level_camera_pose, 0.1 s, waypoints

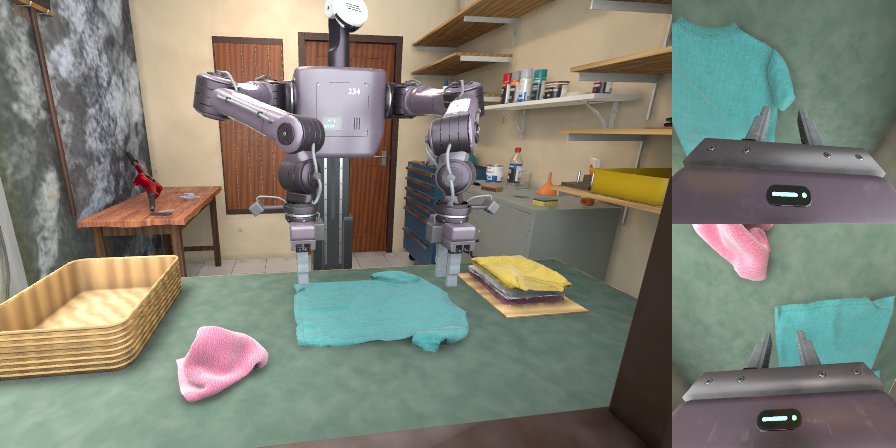R -68 294 663, 0 100 0, -14 0 99, 35. L 230 293 658, 0 100 0, 14 0 -99, 40. Base. Camera 453, 0 27 96, 100 0 0
R483573416500600500486500599035 L558573415500600500514500401040 B500500500

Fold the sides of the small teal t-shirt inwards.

R483577416500600500485500599035 L557577415500600500514500401040
